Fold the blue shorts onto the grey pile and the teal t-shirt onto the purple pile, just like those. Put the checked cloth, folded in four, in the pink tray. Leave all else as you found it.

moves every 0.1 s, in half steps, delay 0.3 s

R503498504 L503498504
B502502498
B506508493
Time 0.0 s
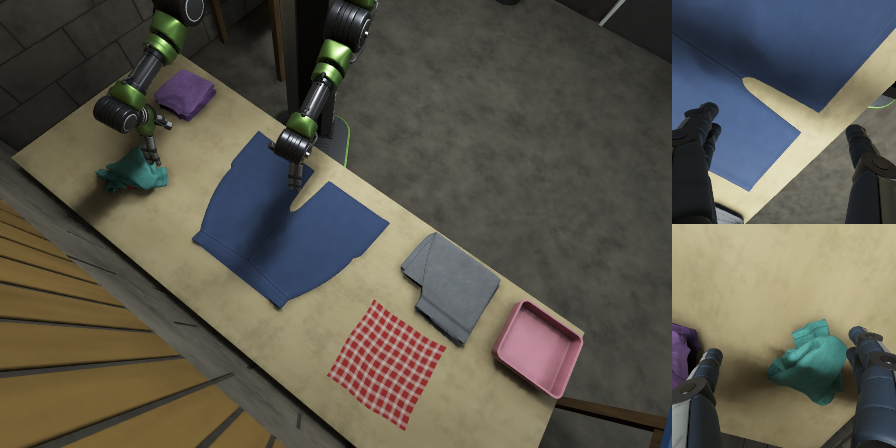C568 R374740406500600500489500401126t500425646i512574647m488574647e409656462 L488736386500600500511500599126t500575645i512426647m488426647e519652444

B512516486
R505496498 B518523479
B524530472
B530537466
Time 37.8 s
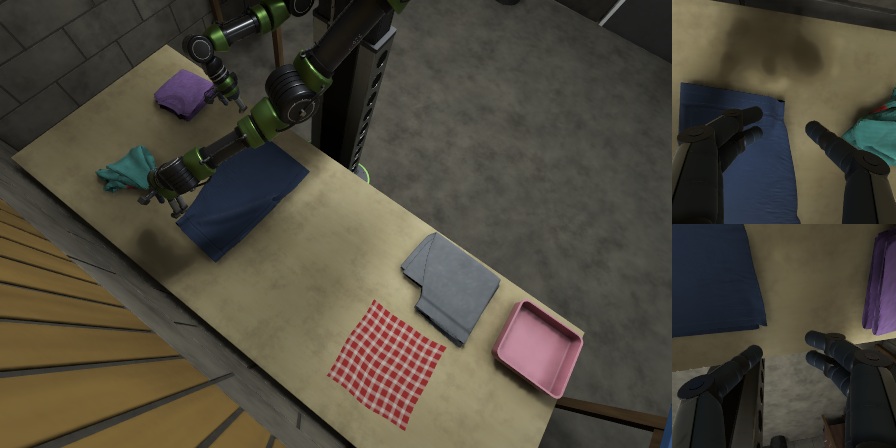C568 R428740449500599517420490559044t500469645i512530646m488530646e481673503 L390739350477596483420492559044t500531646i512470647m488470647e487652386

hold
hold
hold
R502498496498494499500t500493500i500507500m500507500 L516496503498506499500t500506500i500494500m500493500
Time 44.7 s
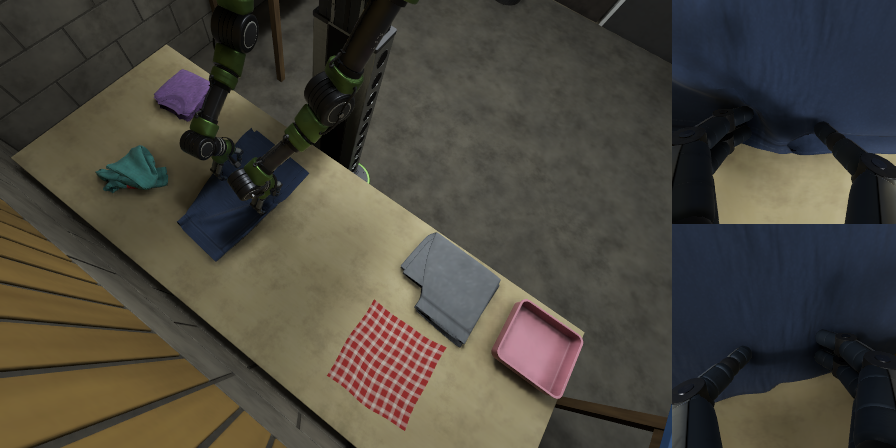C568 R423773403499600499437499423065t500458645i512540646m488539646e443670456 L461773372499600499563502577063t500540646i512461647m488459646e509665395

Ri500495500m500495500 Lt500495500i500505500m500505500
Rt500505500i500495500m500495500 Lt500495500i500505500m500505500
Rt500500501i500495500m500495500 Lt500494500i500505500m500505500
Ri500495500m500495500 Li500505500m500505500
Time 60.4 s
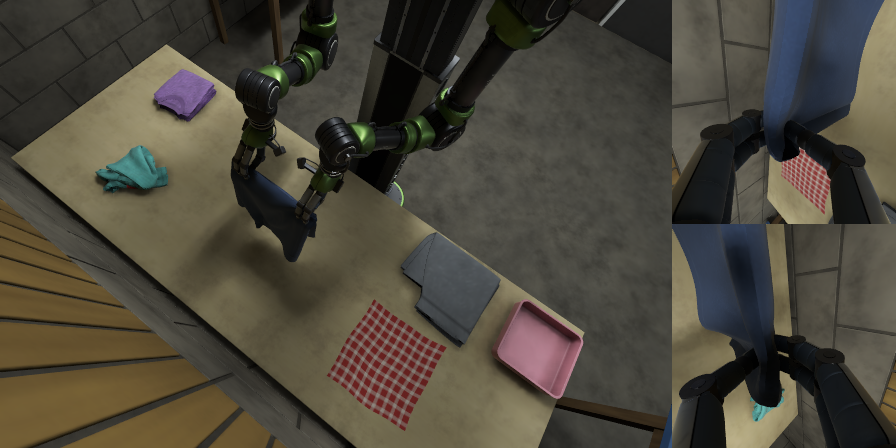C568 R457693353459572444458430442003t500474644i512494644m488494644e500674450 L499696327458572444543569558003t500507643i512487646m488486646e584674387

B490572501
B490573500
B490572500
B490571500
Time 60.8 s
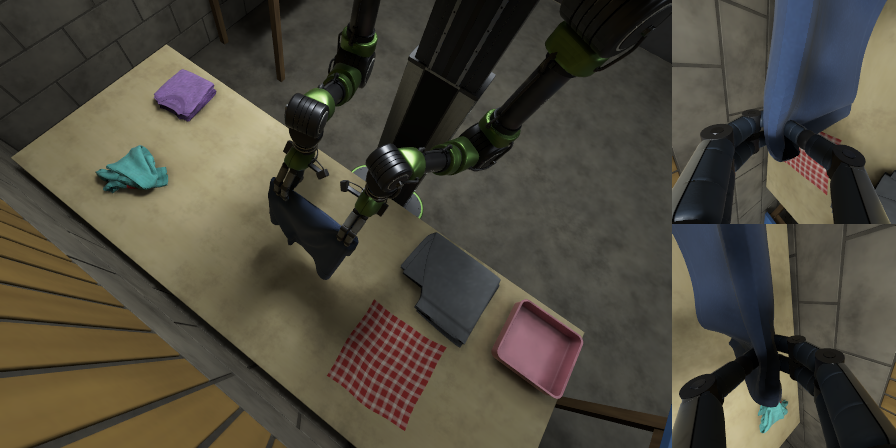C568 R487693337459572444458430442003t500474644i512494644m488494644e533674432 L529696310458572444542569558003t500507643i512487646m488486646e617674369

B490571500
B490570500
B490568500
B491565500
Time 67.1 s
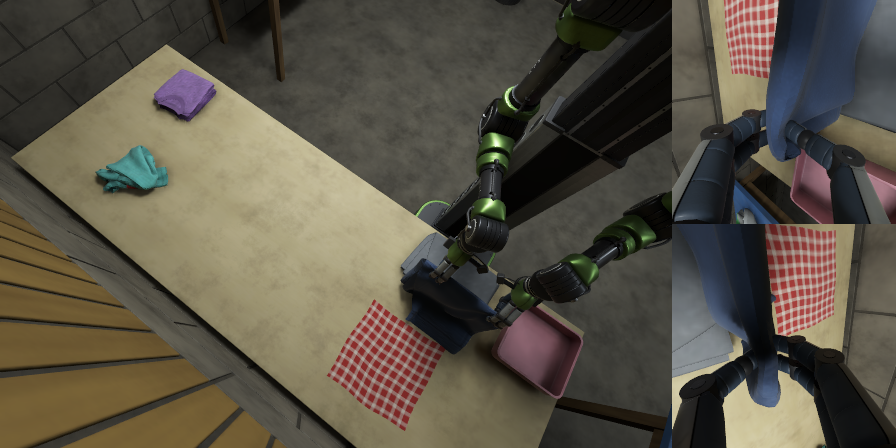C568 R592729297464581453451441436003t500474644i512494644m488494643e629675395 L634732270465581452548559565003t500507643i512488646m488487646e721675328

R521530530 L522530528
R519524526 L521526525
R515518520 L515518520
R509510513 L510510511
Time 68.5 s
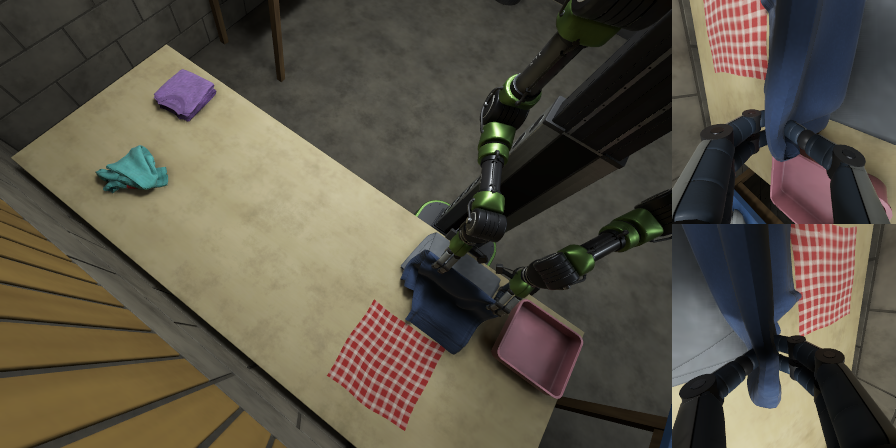C568 R598738305465581453451441436003t500474644i512494644m488494643e631674403 L639741278465581453548559565003t500507643i512488646m488487646e728674331

R520514527 L520514527497500501500
R524516533498500504500 L525516532
R524516533 L527518532496500503500
R524516533497500501500 L525516532
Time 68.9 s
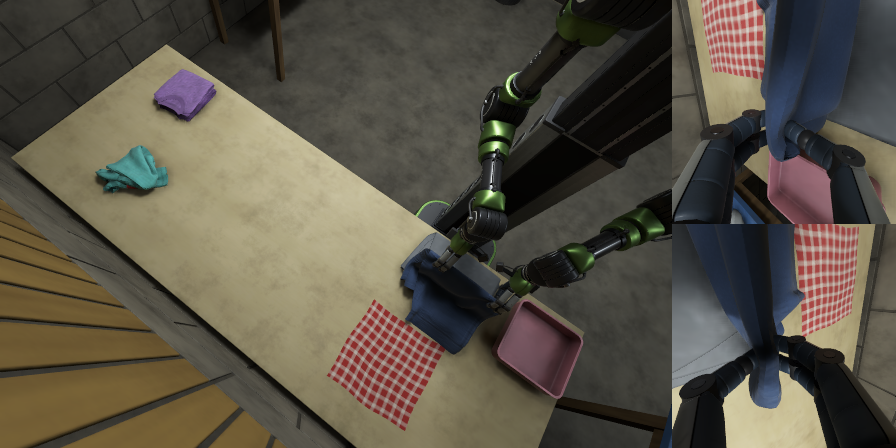C568 R600740308464580453451441436003t500474644i512494644m488494643e631673406 L641743281464580452548560564003t500507643i512488646m488487646e730674332

R523516531497500501500 L525518532498500504500
R523520531496498503500 L523518531496500503500
R523522531496498503500 L524522529496500503500
R521522530494500504500 L522524528496502505500
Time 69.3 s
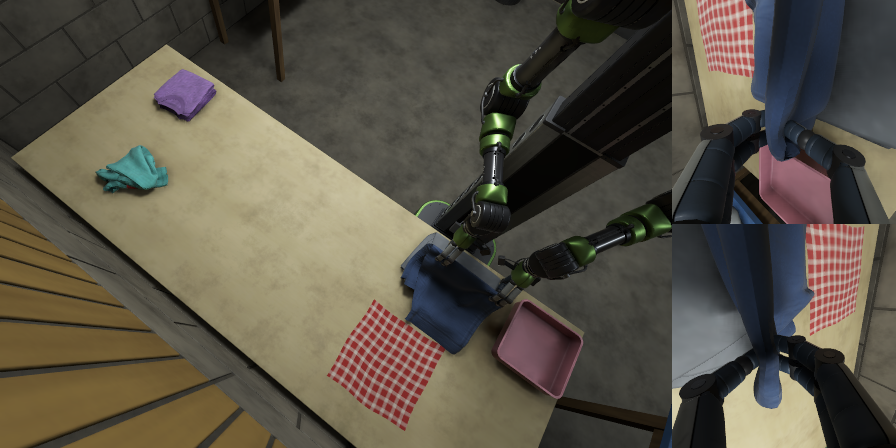C568 R604743314463579452452439437003t500474644i512494644m488494643e632672413 L646746286463579451547561563003t500507643i512488646m488487646e736672333

R521522530494500504500 L522524528496500505500
R521524530494500504500 L522524528494500504500
R521524530494500504500 L522524528494500504500
R522526528494500504500 L520526527494500504500
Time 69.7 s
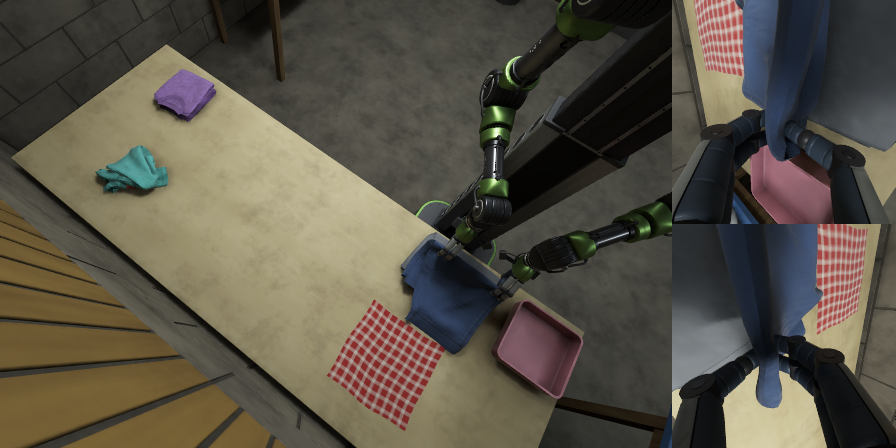C568 R607747318462577450454437438003t500474644i512494644m488494643e631671417 L649750290462577449546564562003t500507643i512488646m488487646e740671333

R520526527494500504500 L520526527496500505500
R520526527494500504500 L520528527496500505500
R519526526494500504500 L521528525495500506500
R519528526496500505500 L519530525493502506500
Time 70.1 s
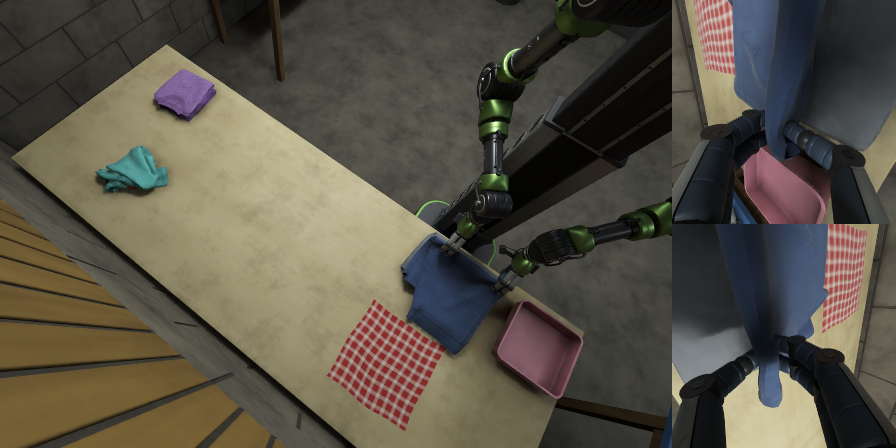C568 R611752323459574446455433441003t500474644i512494644m488494643e628669424 L653755296460574446544567559003t500507643i512487646m488486646e746670331

R518528524496498505500 L518530522494502504500
R515526520496498505500 L516526518496500503500
R512520517495500502500 L511520514496500503500
R508512511497500501500 L506510510
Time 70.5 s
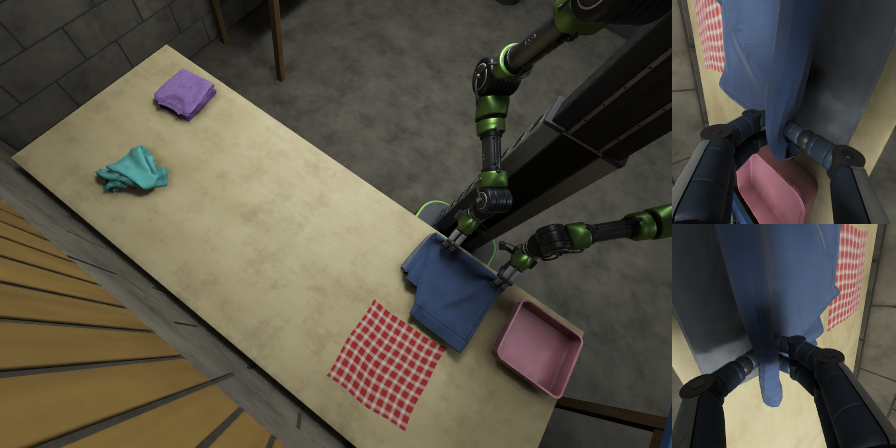C568 R615756328457571444457430443003t500474644i512494644m488494643e625668426 L656760300458571443542571556003t500507643i512487646m488486646e749669328

R504504506
hold
L502500501
hold
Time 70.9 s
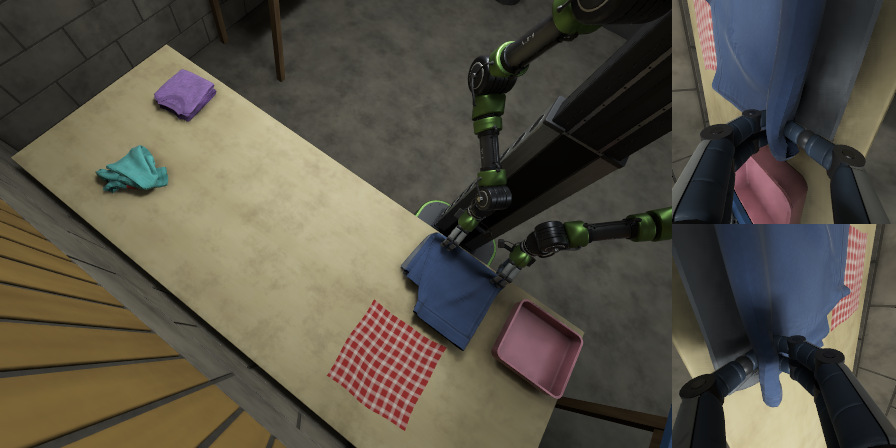C568 R616759329457569442458428445003t500474644i512494644m488494643e622667427 L657763302457569442542572555003t500507643i512487646m488486646e749669326

hold
hold
R500500500
R500502500 L500500500
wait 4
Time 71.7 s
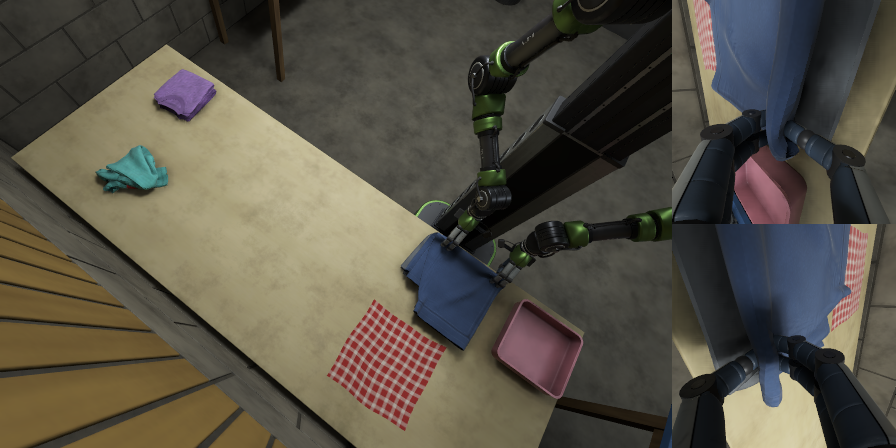C568 R616759329457569442458428444003t500474644i512494644m488494643e623667427 L657763302457569442542572555003t500507643i512487646m488486646e749669326

hold
R501504503t500516495i500493495m500493495 L500502500t500486493i500514494m500513495
R501506503t500504499i500513502m500514502 Lt500504500i500498499m500497499
R501506503t500490502i500537504m500533504 Lt500526503i500479501m500480501
R503502504t500484502i500541503m500537503 L502498501t500528503i500473501m500476501
Rt500483502i500533501m500529502 L501496503t500530502i500476501m500477501
R503500504t500491501i500518499m500521500 L503496504t500522501m500487500
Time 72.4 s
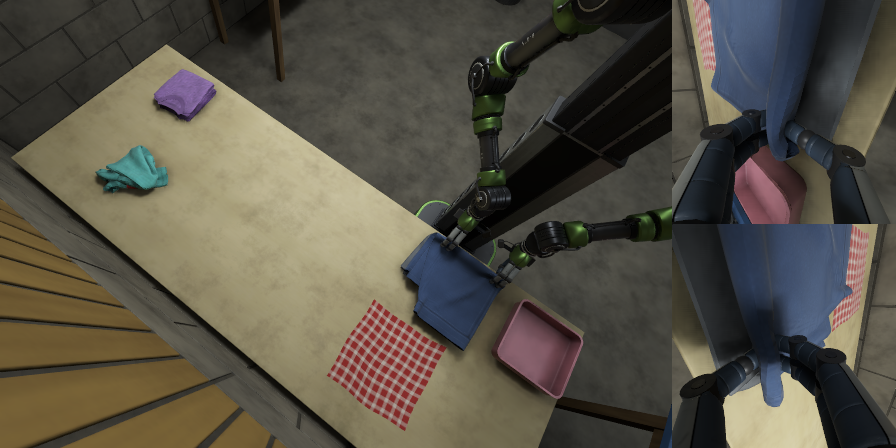C568 R616760330457570443458428444005t500475643i512497644m488497644e622667427 L657763302457569442542572555004t500508643i512487646m488486646e749669326

Rt500495500 L504498502t500521500i500495499m500495500
R503502504t500495500 L504500500t500520500
Ri500501500m500502499 L504500500t500520500
R503500504t500494500 L505500503t500520500
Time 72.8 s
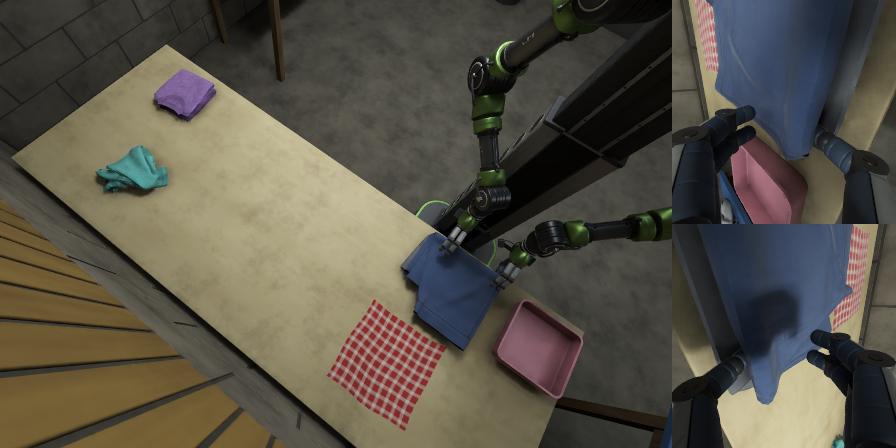C568 R616760330457569442458428444057t500462645i512537647m488534647e622667427 L657762302456569442541572555052t500531645i512461647m488461647e749669326

R503500504 Lt500520500
R505502504t500494500 L507500503
R504502506 Lt500519500
R502500505t500494500 L508502502
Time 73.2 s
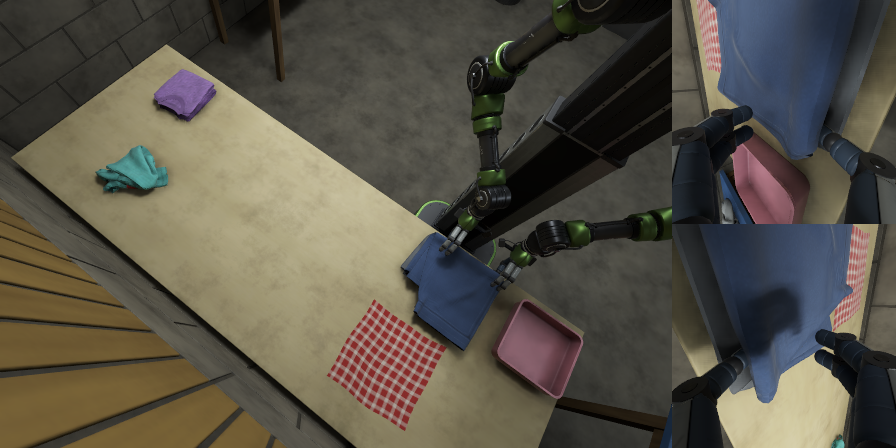C568 R617760330457569442458428444062t500461645i512540647m488539647e622667427 L657761302456569442541572555060t500537645i512460646m488460647e750669326

R502498505 L506502501t500517499
R503498504 L506500501
R503498504 L505500503t500516499
R503496504t500496501 L507500503
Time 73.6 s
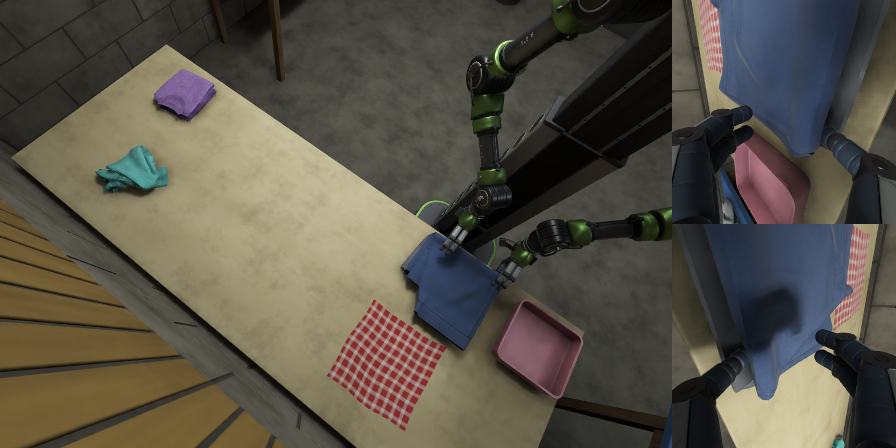C568 R617760331457569442458428444064t500459645i512540647m488539646e621667428 L657760302456569442541572555064t500541645i512460646m488460647e750669326

Lt500512500
R504496502 L506500501
R504496502t500499500 L506500501t500509500
R503494504 L506500501t500508500
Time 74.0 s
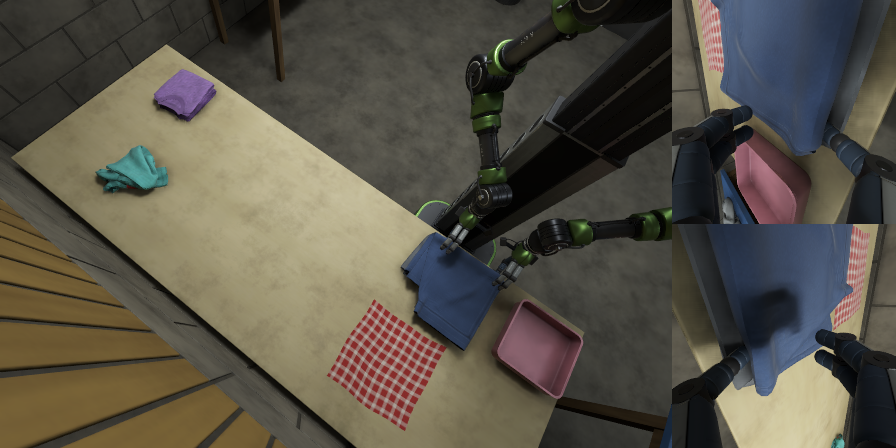C568 R618760332457570443458428444066t500457646i512540647m488539646e620667428 L657759302456569442541572555069t500546645i512460646m488460647e751668326

R503494504t500501500 L505500503t500506500
Rt500503500 L504498502t500504500
R503496504 L504498502t500503500
R501496503 L504498502t500501500
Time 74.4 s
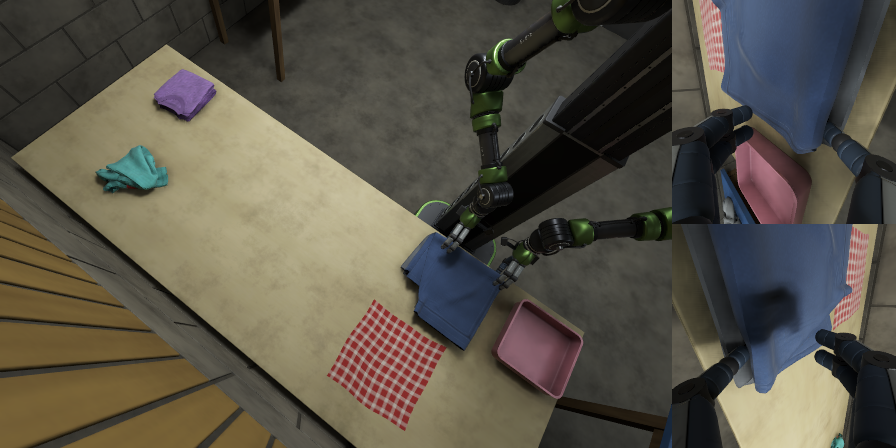C568 R618759332457570442458428444068t500455646i512540647m488539646e620666429 L657758302457569442541572555070t500548645i512460646m488460647e752668326

R501496503 L502498501t500499500
Rt500501500 Lt500498500
Lt500496500
Lt500494500
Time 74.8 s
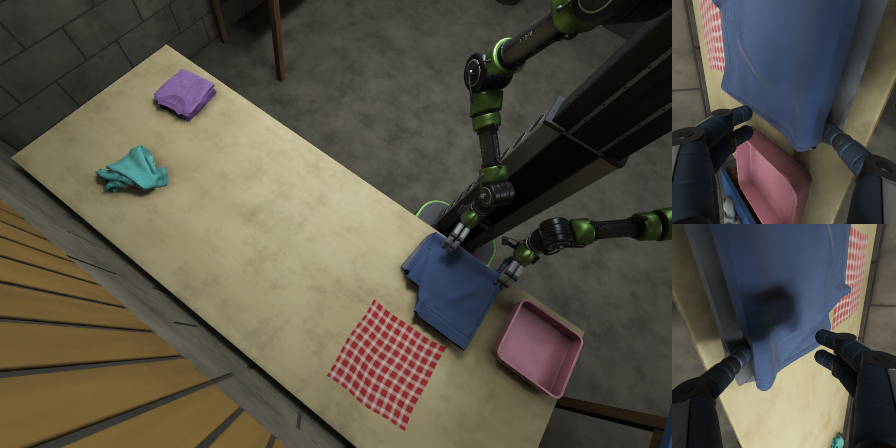C568 R618758333457570442458428444065t500458646i512540647m488539646e619666429 L658758303457569442542572555071t500548646i512460646m488460647e752668326

hold
hold
Lt500498500
R502500501 L502500501
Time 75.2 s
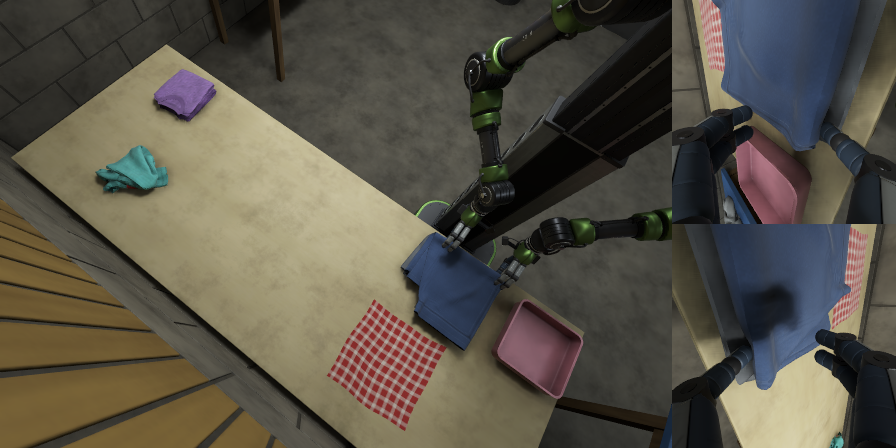C568 R618758333457570442458428444065t500458646i512540647m488539646e619666429 L658758303457569442542572555067t500544646i512460646m488460647e752668326

R507496508 L507496508
R513492515 L513492515
R518480524 L518480524
R519468526 L520468527
R516456523 L518454524
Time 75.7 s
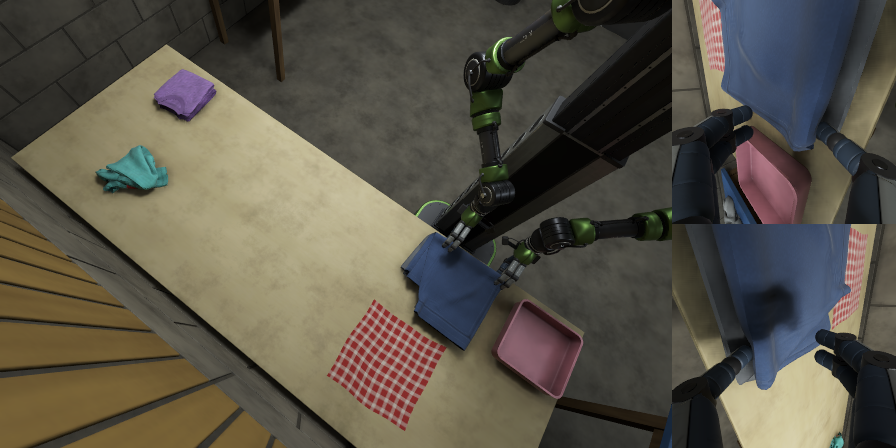C568 R619758333457570442458428444064t500458646i512540647m488539646e618665430 L659757303457569442542572555064t500541646i512460646m488460647e753668325

R510446516 L511446514
R502442501503500499500 L502442501504500497500
R494440490506500496500 L492442489506500496500
R485442480508500493500 L485442480510500494500
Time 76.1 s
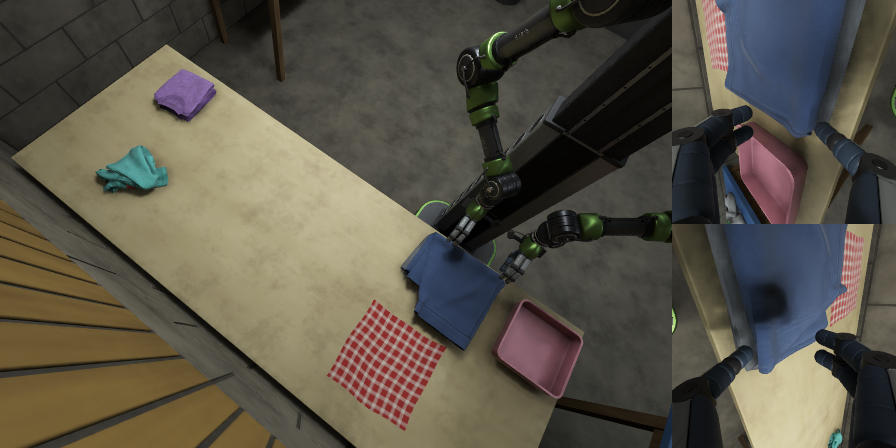C568 R622752338457569442458428444064t500458646i512540647m488539646e612663433 L662751307457569442542572555064t500541646i512460646m488460647e758665321

R482442476510500494500 L483444474510500494500
R481444474511500492500 L481444474511500492500
R481446474511500492500 L481446474511500492500
R482454476510502494500 L482452478508500493500
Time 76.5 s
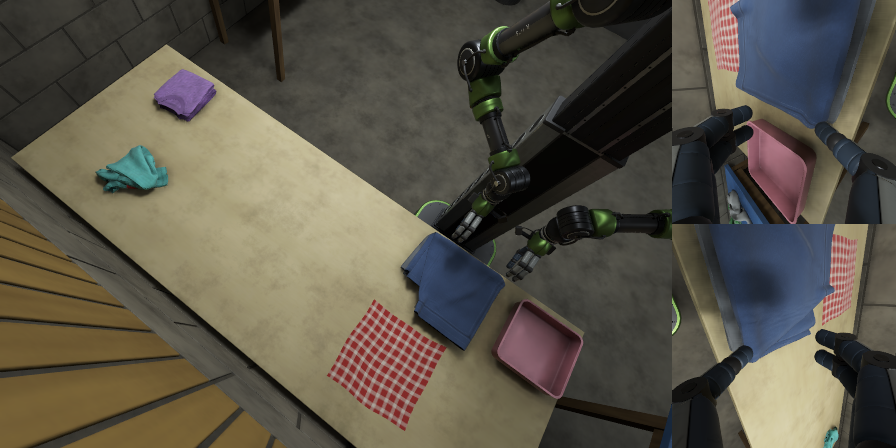C568 R621741336459573445456432442064t500458646i512540647m488540646e618662436 L660741306459573445544568558064t500541646i512460646m488460647e758665326

R486464482506502496500 L486462482507500494500
R490478489 L492478489
R496488494503500499500
hold
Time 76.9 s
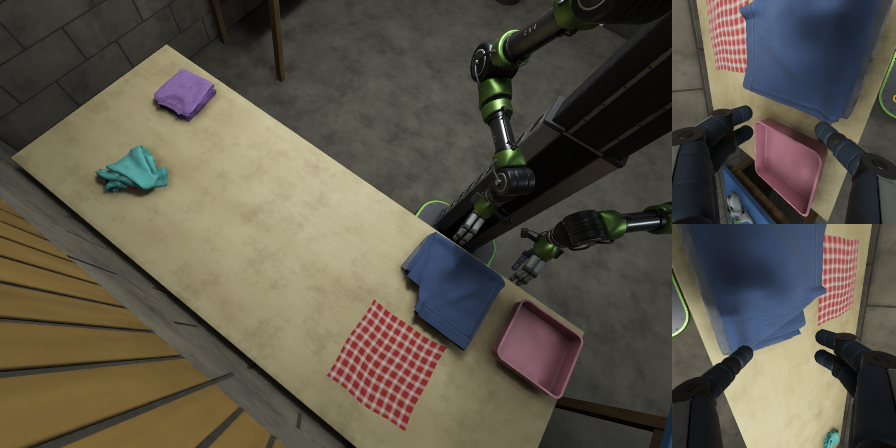C568 R618732332463578450453437438064t500458646i512540647m488540646e625664433 L657732302462578450547563562064t500541646i512460646m488460647e754667332

R500500500500500500500
hold
hold
hold
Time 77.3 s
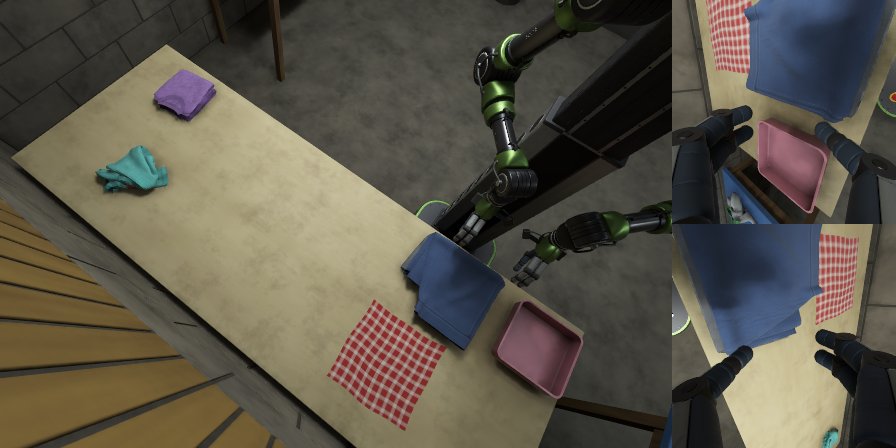C568 R617730331463579451453439437064t500458646i512540647m488540646e626665432 L656730301463579451547561563064t500541646i512460646m488460647e753667332

B500498500
B501495500
B501490500
B501486500
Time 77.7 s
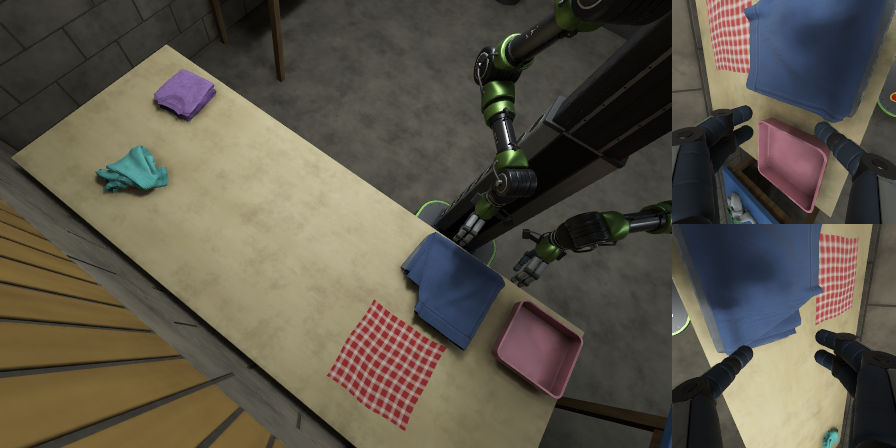C568 R617730331463579451453438437064t500458646i512540647m488540646e626665433 L656730301463579451547562563064t500541646i512460646m488460647e753667332

R496500503 B502482500
B502478500
B503474500
B503470499
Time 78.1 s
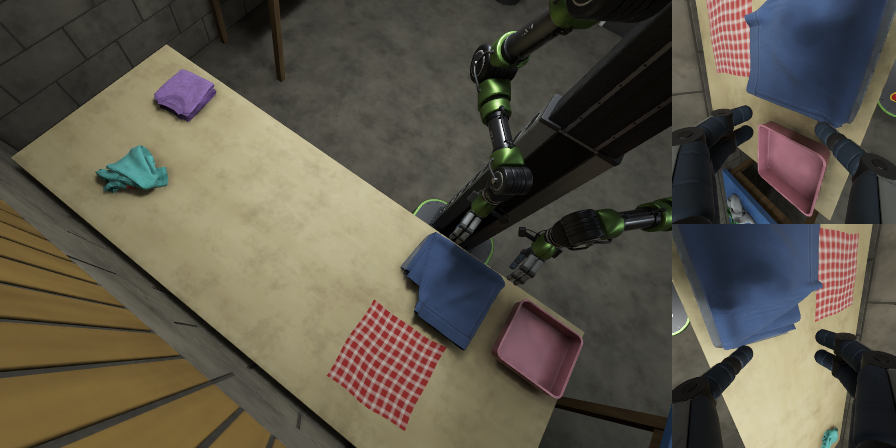C568 R612730333463579451453438437064t500458646i512540647m488540646e621665435 L652730303462579451547562563064t500541646i512460646m488460647e748667335

B504466499
B504462500
B504459500
B504455500
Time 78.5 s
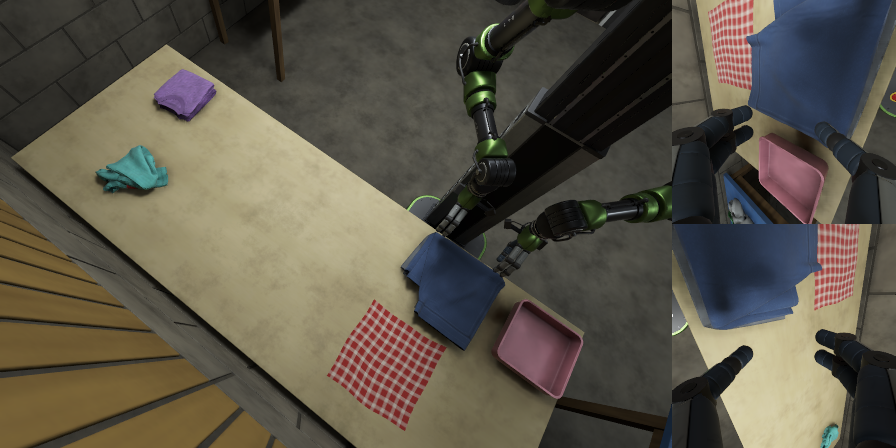C568 R601730340463579451453438437064t500458646i512540647m488540646e610665442 L641730310462579451547562563064t500541646i512460646m488460647e737667341

B505452499
B505449499
B505446500
B506443500
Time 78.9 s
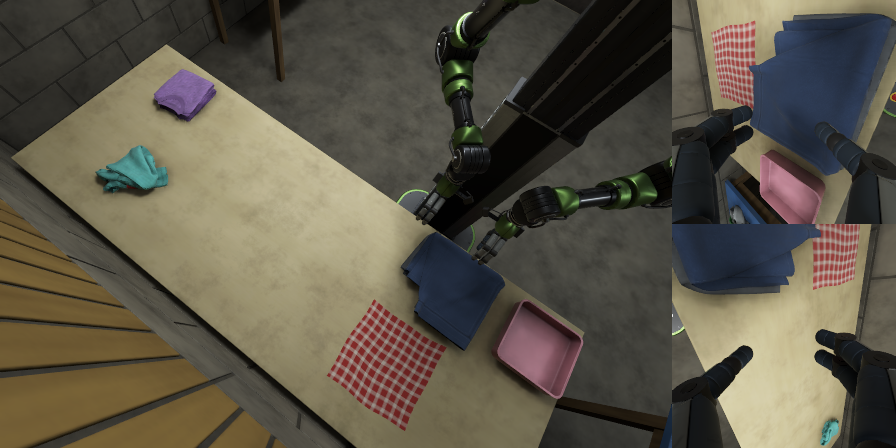C568 R585730349463579451453438437064t500458646i512540647m488540646e594665451 L624730319462579451547562563064t500541646i512460646m488460647e721667351

B506441500
B506438499
B506436499
B507434499
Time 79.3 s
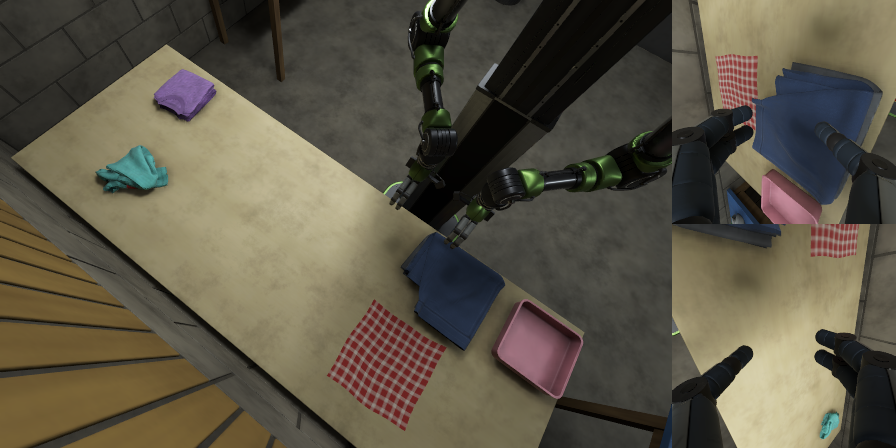C568 R564730362463579451452438437064t500458646i512540647m488540646e573665464 L603730331462579451548562563064t500541646i512460646m488460647e700667363

B507433500
B507431500
B507430499
B507428499
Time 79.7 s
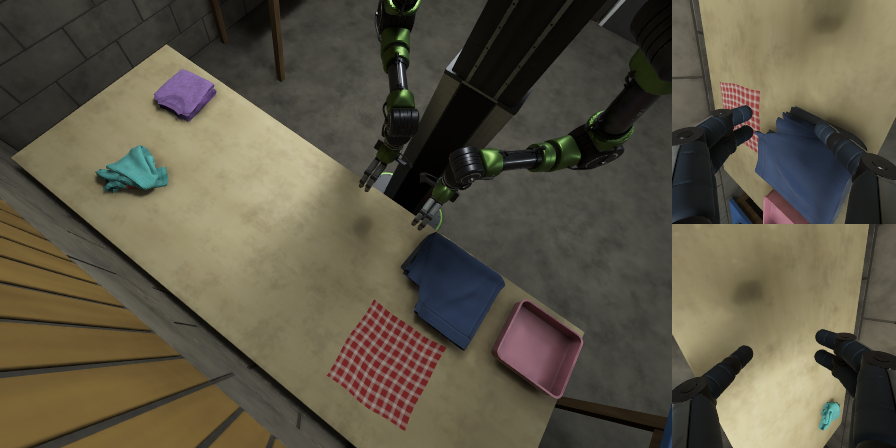C568 R539730376463579451452438437064t500458646i512540647m488540646e549665478 L579730346462579451548562563064t500541646i512460646m488460647e676667377

B507428499
B507427500
B508427500
B508427499
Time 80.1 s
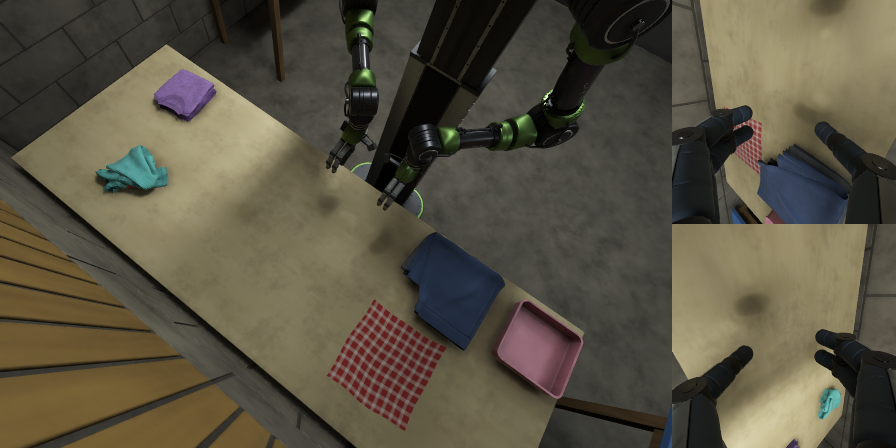C568 R516730390463579451452438437064t500458646i512540647m488540646e530665490 L556730360462579451548562563064t500541646i512460646m488460647e656667389

B507427499
B507428499
B507429500
B507429500
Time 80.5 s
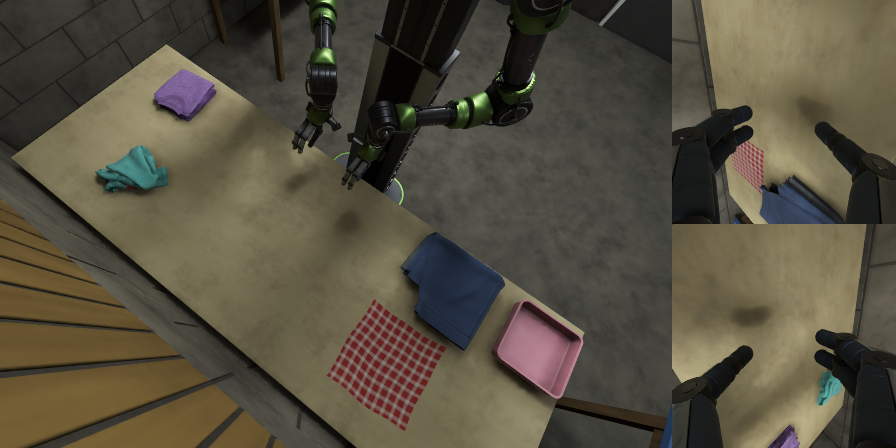C568 R486730408463579451452438438064t500458646i512540647m488540646e496665510 L525730378462579451548562563064t500541646i512460646m488460647e622667408

B507430499
B507432499
B507434499
B506435500
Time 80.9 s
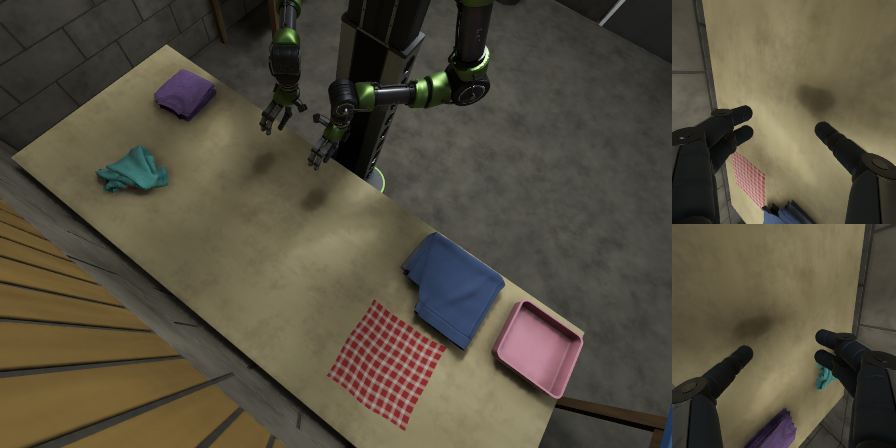C568 R459730424462579451452438438064t500458646i512540647m488540646e470665526 L499730393462579451548562562064t500541646i512460646m488460647e596667424

B506437500
B506440500
B506443499
B506445499
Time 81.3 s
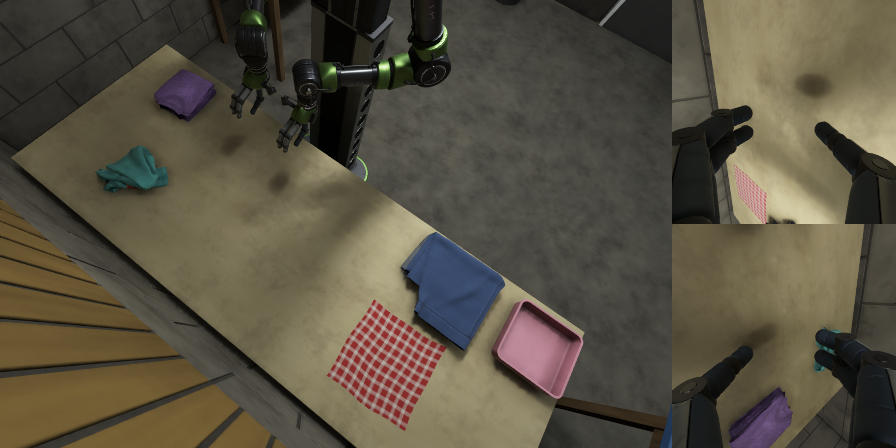C568 R435731438463579451452438438064t500458646i512540647m488540646e446665540 L475730408462579452548562562064t500541646i512460646m488460647e572667438

B505448499
B505451500
B505454500
B504457500
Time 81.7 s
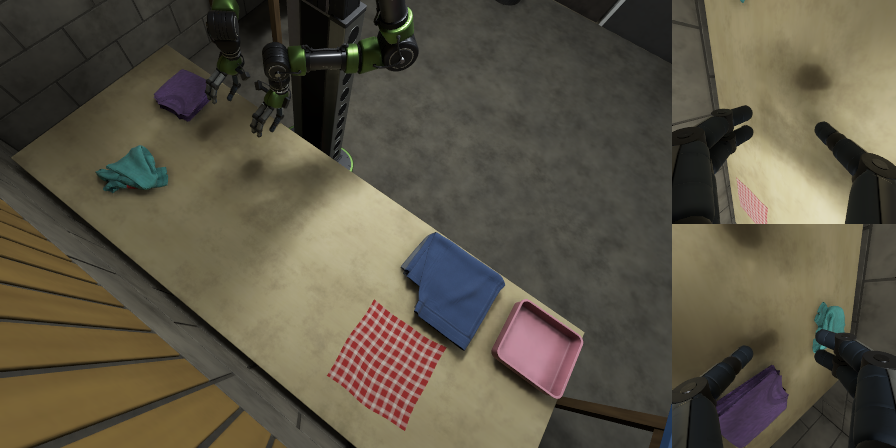C568 R415731451462579451452438438064t500458646i512540647m488540646e426665552 L454730420462579452548562562064t500541646i512460646m488460647e552667450

B503461499
B503465500
B504469500
B503473500
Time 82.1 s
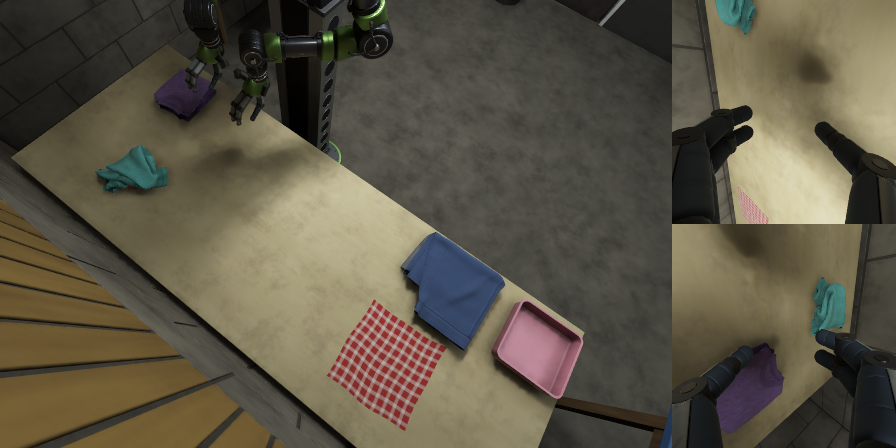C568 R399731461462579451452438438064t500458646i512540647m488540646e410665562 L438730430462579452548562562064t500541646i512460646m488460647e536667460

B502477499
B502480500
B502484500
B501489500
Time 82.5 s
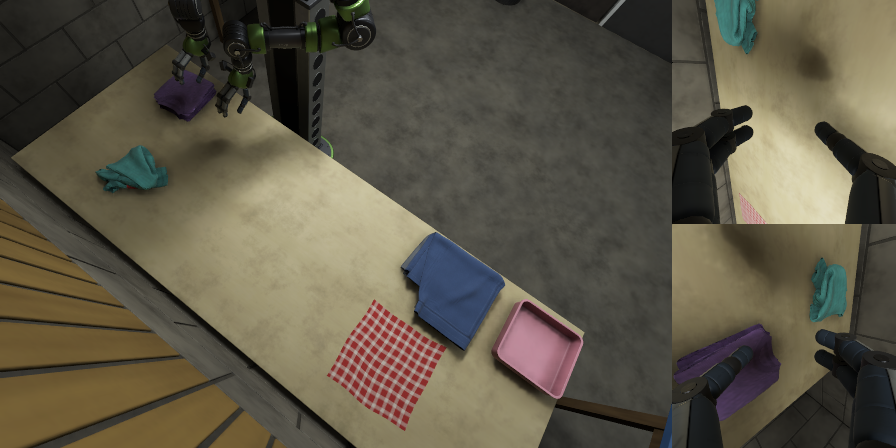C568 R388731467462579451452438438064t500458646i512540647m488540646e400665568 L428730436462579452548562562064t500541646i512460646m488460647e525667466

B501493500
hold
hold
hold
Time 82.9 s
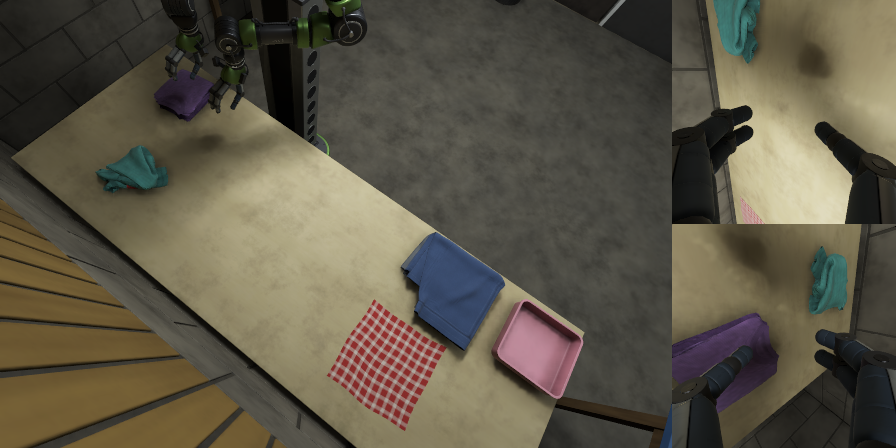C568 R384731470462579451452438438064t500458646i512540647m488540646e395665571 L423730439462579452548562562064t500541646i512460646m488460647e521667469

R494494490500506496500t500508500i500492500m500492500 L502498496501502498500t500492500i500508500m500508500
R482490478498512490500t500512500i500488500m500488500 L499494493500506496500t500488500i500512500m500512500
R465484461496522485500t500512499i500488499m500488500 L495492487499508493500t500488500i500512500m500512500
R455480450496528480500t500504499i500497499m500497500 L495490482498512490500t500497499i500502500m500503499
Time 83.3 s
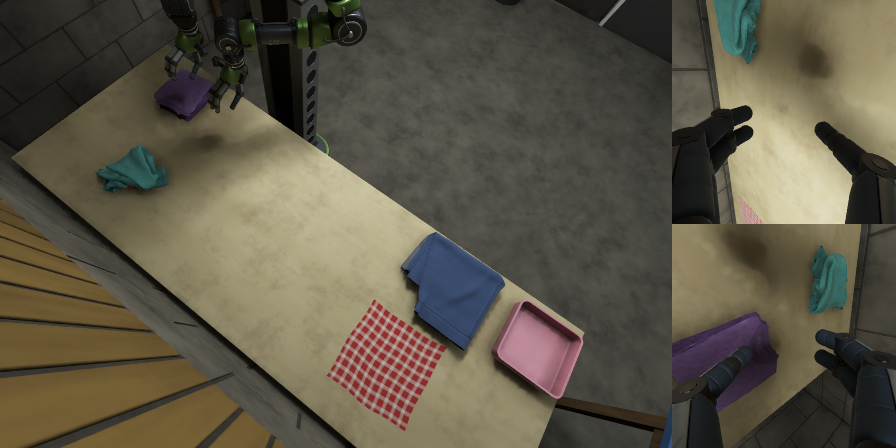C568 R384730469462579452451439438062t500460646i512539647m488538646e395665571 L424730438462579452549561562061t500540646i512461646m488462647e521667469

R449476443497532479500t500512497i500491498m500491498 L495488478499512488500t500489497i500508499m500509498
R447474440496532476500t500502500i500499500m500498500 L493488477500514487500t500497500i500502500m500502500
R447474440496534476500t500510498i500492499m500492499 L493488477500514487500t500490498i500508499m500508499
R446476441496534476500t500497501i500500501m500501501 L494488480500514487500t500502502i500501501m500499501
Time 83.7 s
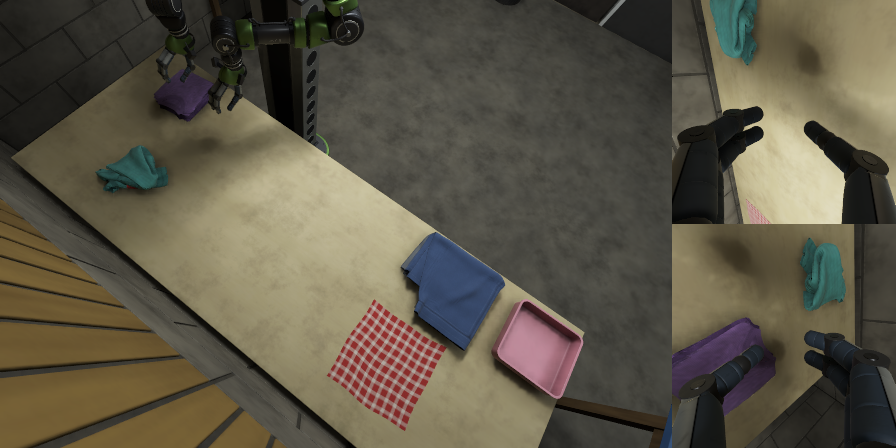C568 R377727461464582455436444448039t500472645i512529646m488528646e402669561 L423729436463581454556559558040t500529645i512471646m488472646e517668470

R448476442496534476500 L494486480499512488500t500503501
R448474442496534476500 L494486480499512488500
R450476441497534479500t500498501 L492486479498514490500i500499500
R452478438499534479500 L493488477498516490500
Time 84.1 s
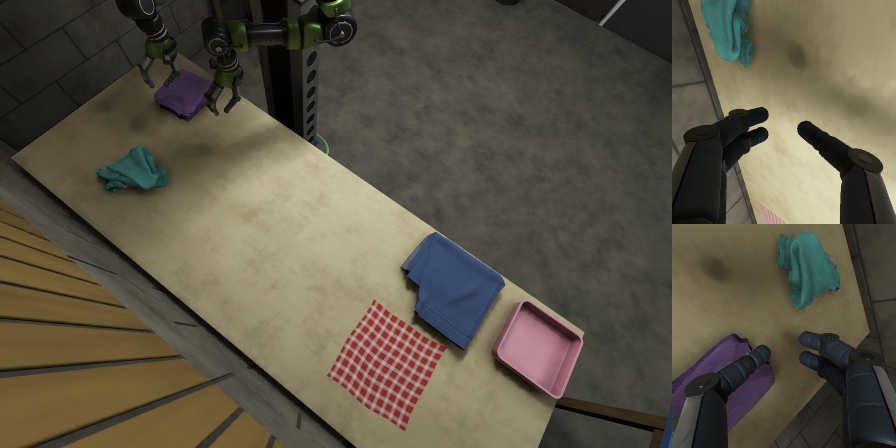C568 R367723451468586460419454465033t500475645i512525646m488525646e403673546 L422727432466583457565554553033t500525645i512475647m488475646e512670471

R457482436500534480500 L491488476497518492500
R458482434500536480500 L490486475496520494500
R460484435500536480500 L489484477495522496500
R460484435500536480500 L489484477494522495500
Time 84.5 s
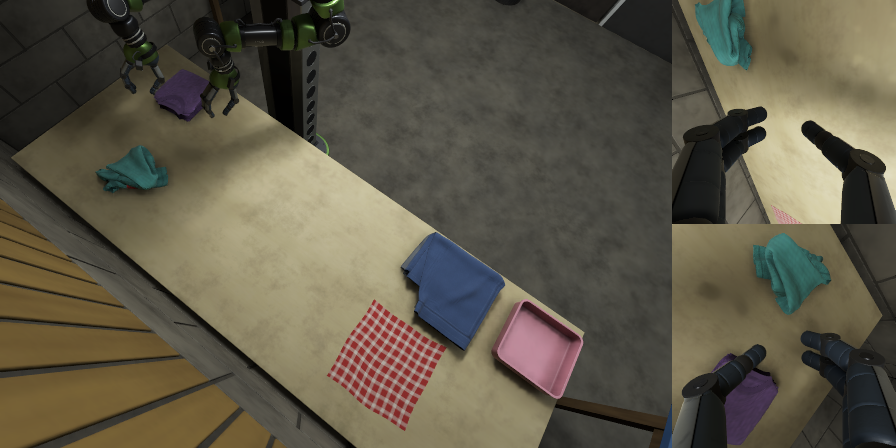C568 R359719440472590466408465484036t500473646i512526646m488526647e397675532 L420724428467585459573551546036t500527645i512474647m488474647e507671471

R460484435502536481500 L489486477494520495500
R460484435502536481500 L489486477495520496500
R460484435502536481500 L490484475495520496500
R461484433500536480500 L490484475496522494500
